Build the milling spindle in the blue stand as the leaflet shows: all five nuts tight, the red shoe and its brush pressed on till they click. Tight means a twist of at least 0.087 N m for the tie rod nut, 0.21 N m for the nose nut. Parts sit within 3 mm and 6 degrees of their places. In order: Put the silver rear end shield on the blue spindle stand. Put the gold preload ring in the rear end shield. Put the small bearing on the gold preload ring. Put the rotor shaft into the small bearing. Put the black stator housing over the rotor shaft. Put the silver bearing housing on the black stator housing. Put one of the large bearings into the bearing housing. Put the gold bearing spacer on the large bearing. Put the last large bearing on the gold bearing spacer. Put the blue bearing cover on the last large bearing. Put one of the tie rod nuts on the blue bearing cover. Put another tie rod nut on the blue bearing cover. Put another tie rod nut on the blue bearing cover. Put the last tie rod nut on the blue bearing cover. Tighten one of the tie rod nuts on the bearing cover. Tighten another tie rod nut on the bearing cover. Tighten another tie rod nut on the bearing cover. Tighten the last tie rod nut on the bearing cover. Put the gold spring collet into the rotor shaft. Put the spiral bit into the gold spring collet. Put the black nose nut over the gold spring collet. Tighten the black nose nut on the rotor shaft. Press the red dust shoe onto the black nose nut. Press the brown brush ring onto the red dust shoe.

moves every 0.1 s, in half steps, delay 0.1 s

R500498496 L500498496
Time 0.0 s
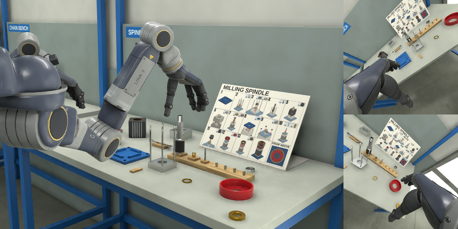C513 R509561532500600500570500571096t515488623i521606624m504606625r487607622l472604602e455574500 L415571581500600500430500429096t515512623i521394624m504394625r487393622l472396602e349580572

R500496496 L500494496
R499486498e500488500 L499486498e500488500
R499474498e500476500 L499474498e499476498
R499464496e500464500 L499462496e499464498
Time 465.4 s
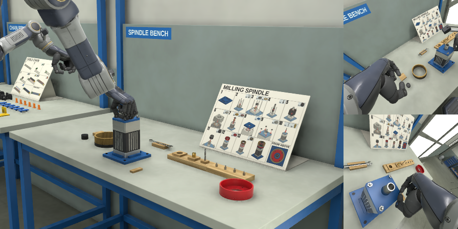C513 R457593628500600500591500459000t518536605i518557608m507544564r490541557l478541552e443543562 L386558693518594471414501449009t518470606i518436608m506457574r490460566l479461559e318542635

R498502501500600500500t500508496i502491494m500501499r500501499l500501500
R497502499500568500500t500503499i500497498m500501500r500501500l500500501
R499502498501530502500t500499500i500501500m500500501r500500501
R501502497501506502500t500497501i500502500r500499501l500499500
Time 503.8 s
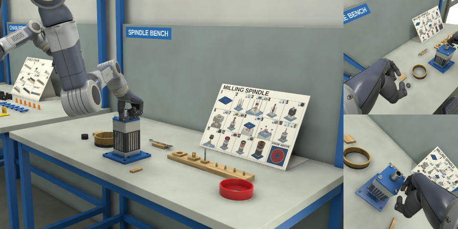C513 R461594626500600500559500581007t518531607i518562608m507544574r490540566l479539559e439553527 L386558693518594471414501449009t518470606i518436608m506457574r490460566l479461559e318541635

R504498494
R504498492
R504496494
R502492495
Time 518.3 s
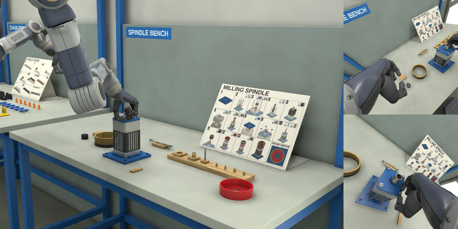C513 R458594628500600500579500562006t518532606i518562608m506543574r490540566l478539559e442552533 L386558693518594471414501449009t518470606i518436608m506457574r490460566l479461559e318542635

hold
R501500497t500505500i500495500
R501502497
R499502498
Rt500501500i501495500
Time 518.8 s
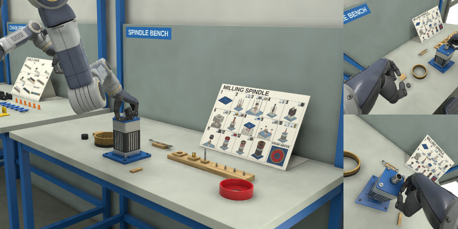C513 R458594628500600500579500562001t518535606i518558607m506543574r490540566l478539559e442552533 L386558693518594471414501449009t518470606i518436608m506457574r490460566l479461559e318542635

Rt500497500
Rt500499499i500499499
R499504496t500502498i500498498m500500499r500500498l501500499
Rt500504498i500497498m500500498r500500497l501500498
R499500496498506501500m500500497
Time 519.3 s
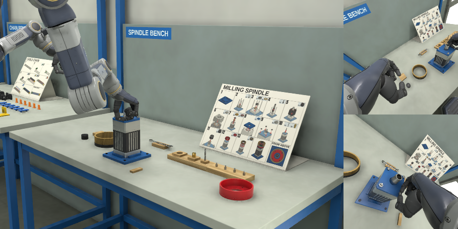C513 R458595628500600500579500562000t517535605i519556606m506543573r490540565l479539559e442552533 L386558693518594471414501449009t518470606i518436608m506457574r490460566l479461559e318542635

R498502494498536501500r500500498l500500498
R498502494500570500500t501502500m500500498
R496502495500588500500
R497502497500592500500m500500499r500501499l500501499
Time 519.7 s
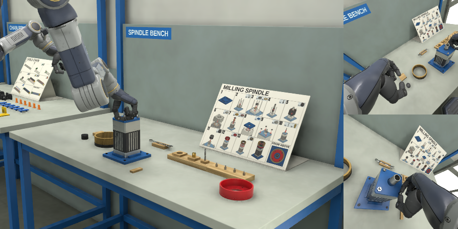C513 R458595628500600500592500539000t517535605i519556607m507543571r490540563l479539557e443551539 L386558693518594471414501449009t518470606i518436608m506457574r490460566l479461559e318542635

R497502497498592501500t501503499m500500499
R497502497498592501500
R497502499500592500500e488460588
R499502498500586500500t501502500
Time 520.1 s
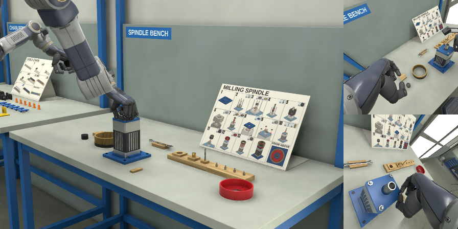C513 R457595628500600500593500463000t517535605i519556607m507543569r490541562l479540556e442543562 L386558693518594471414501449009t518470606i518436608m506457574r490460566l479461559e318542635

R499502498498556501500t500501500i500499500
R499502498498524501500t500499500i500501500
R501498497500504500500t501497500i500502500
R500496496501492502500t501496500i500503500
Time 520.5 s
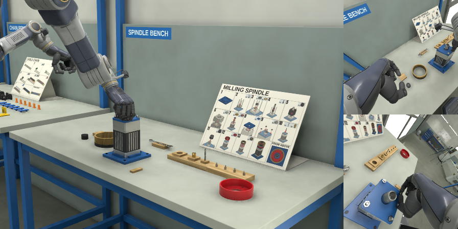C513 R457595628500600499575499434000t516535605i519557607m507543569r490541562l479540556e440539569 L386558693518594471414501449009t518470606i518436608m506457574r490460566l479461559e318542635

R500496496501470502500
R501496497500448500500i499504500m500500502r500500502l500500501
R502498495502426499500t500500501m500500503l500499502
R502500495502416499500i499502501m500500504l500499503
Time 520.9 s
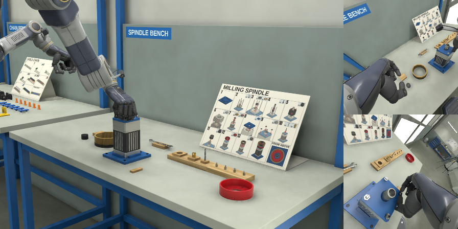C513 R457594628500600499591500458006t517531605i518561607m507543570r490541563l478540556e443544560 L386558693518594471414501449009t518470606i518436608m506457574r490460566l479461559e318542635

R500498496500442500500i500501501r500500502
hold
hold
Rm500500501r500499501l501500501
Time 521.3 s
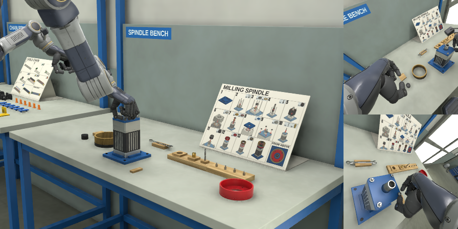C513 R458594628500600499600500491007t517531606i518562608m507543573r490541565l478539559e444547553 L386558693518594471414501449009t518470606i518436608m506457574r490460566l479461559e318542635

R499500498
hold
R500498496502480499500t500499500i499501500
R502496495502446499500e511514449
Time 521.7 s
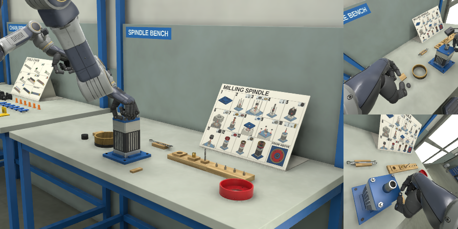C513 R458594628500600499600500493007t517531606i518562608m507543574r491540566l479539560e444547551 L386558693518594471414501449009t518470606i518436608m506457574r490460566l479461559e318542635

R502498495500424500500t500502499i500498499
R501498497501418502500t501505499i501495498m500500498r500500498l500500498
R499498498500434500500t500502500i500498499m499500500r499500500l500500499
R499502498502468499500t501504499i501496499m500500498r500500498l500500498
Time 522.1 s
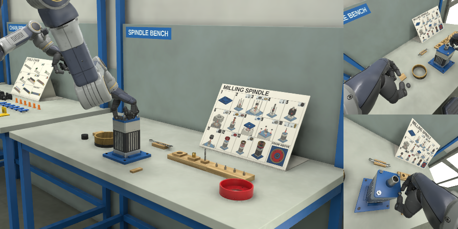C513 R458594628499600499589501545003t518534605i518560607m507543573r491540565l479539559e443551537 L386558693518594471414501449009t518470606i518436608m506457574r490460566l479461559e318542635

R499506498t500499501i500501501m500500501r500500501l500500501
R501506497500500500500r500500501
R501504497t499502501i500496501
R501504497t499504500i500496501
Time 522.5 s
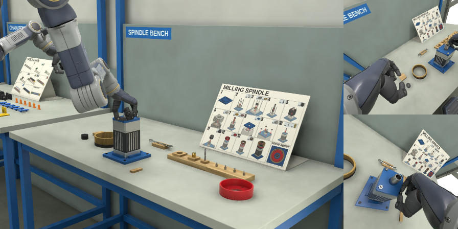C513 R458595628500600499585500553003t518534606i519560607m506543574r490540566l479539559e443552536 L386558693518594471414501449009t518470606i518436608m506457574r490460566l479461559e318542635

Rt500504500i500496501
Rt500499500i500500501
Rt501503498i501497499m500501499r500500499l500500499
Ri501497498m500501498r500500498
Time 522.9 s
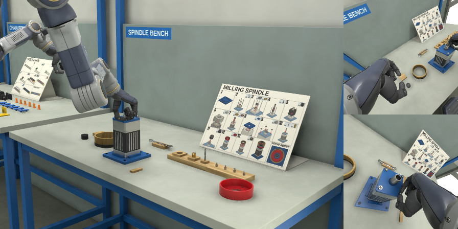C513 R458595629500600500585500553000t518535606i519556607m507543573r490540565l479539559e443552536 L386558693518594471414501449009t518470606i518436608m506457574r490460566l479461559e318542635

Rl500500498
Rm500500498
Rr500501499
hold
R499504496500506500500
R498504494500514500500
R498504494498522501500
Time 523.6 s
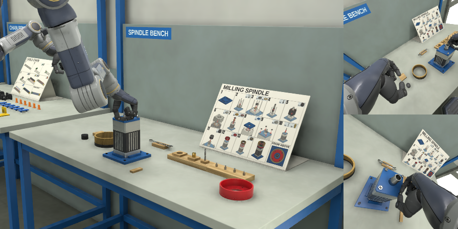C513 R458595628500600500587500550000t518536606i519557607m507544571r490541563l478539557e443552536 L386558693518594471414501449009t518470606i518436608m506457574r490460566l479461559e318542635

R499504496498524501500
R499504496500524500500t500505498i500495498m500500499r500500499l501500499
R498504494501524502500
R498504494499524503500t502506498i501494498
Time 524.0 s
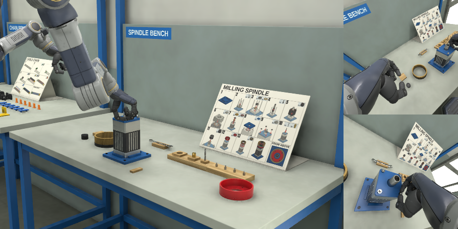C513 R458595629500600500594500535000t517536606i519557607m507544571r490541563l479539557e443551541 L386558693518594471414501449009t518470606i518436608m506457574r490460566l479461559e318542635

R498504494498524501500
R498504494498520501500t502508497i501493497m500500499r500500499l500501499
hold
Rt502509496i501492496m500500498r500501498
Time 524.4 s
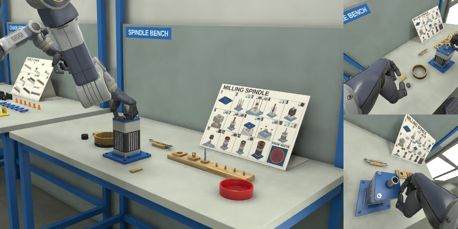C513 R458595628500600500598500521000t517536606i519557607m507544570r490541562l479540556e444549545 L386558693518594471414501449009t518470606i518436608m506457574r490460566l479461559e318542635

hold
Rt502510495i502491495l500500499
R498504494500506500500
R498504494500516500500t502511494i502490494m500500499l500500499
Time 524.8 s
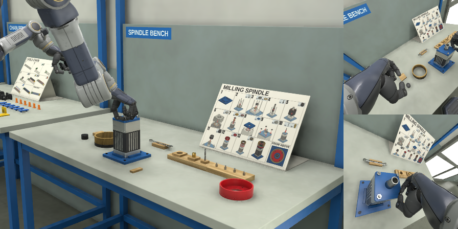C513 R458595628500600500598500519000t517536606i519557607m507544568r490542560l479540555e444549545 L386558693518594471414501449009t518470606i518436608m506457574r490460566l479461559e318542635

R499504496498522501500
R499504496498524501500t503512494i502488494r500500499
R499504496500524500500t503513493i502488493m500500499l500500499
R499504496500524500500
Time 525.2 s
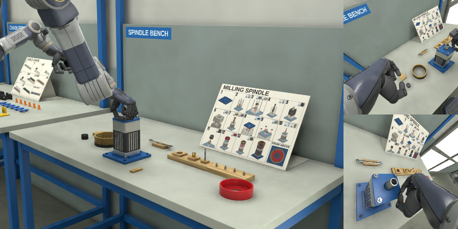C513 R458595628500600500600500505000t517536606i519557607m507544567r490542560l478540554e444548549 L386558693518594471414501449009t518470606i518436608m506457574r490460566l479461559e318542635

R499504496498524501500t503514492i503487492r499500499
R499504496499524503500e503488526
R499504496501520502500t503515491i502486491m500500499
hold
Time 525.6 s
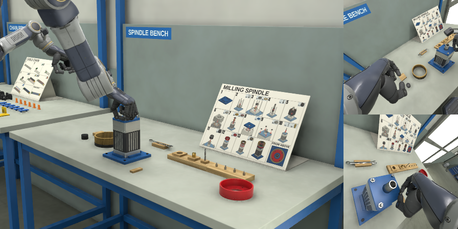C513 R458595628500600500599500488000t517536606i519557607m507544566r490541559l478540554e444546553 L386558693518594471414501449009t518470606i518436608m506457574r490460566l479461559e318542635

Rt503517491i503485491r500501499l501501499
hold
Rt503518490i502484490m500501499
R499506496498506501500
R499506496498516501500t504518488i504483488r500500499l500500499
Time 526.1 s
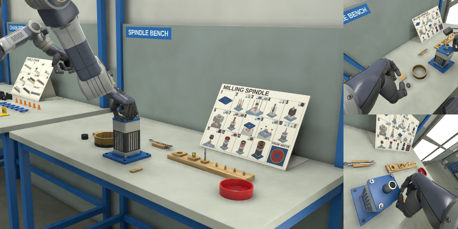C513 R458594628500600500599500486000t517536606i519557607m507544565r490542558l479541553e444546555 L386558693518594471414501449009t518470606i518436608m506457574r490460566l479461559e318542635

R499506496500522500500
R499506496500524500500t504520488i504482488m500500499r500501498
R499504496500526500500
R499504496498526501500t504521487i504481487m500500499
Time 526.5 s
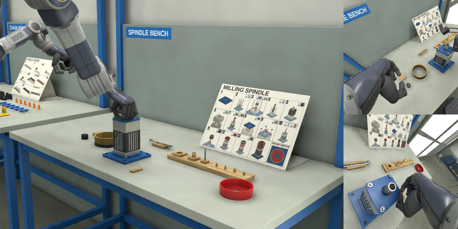C513 R457595628500600500596500471000t517536606i519557607m507545564r490543557l478541552e443544559 L386558693518594471414501449009t518470606i518436608m506457574r490460566l479461559e318542635

R499506496498524501500
R499506496501524502500
R499506496501520502500
hold
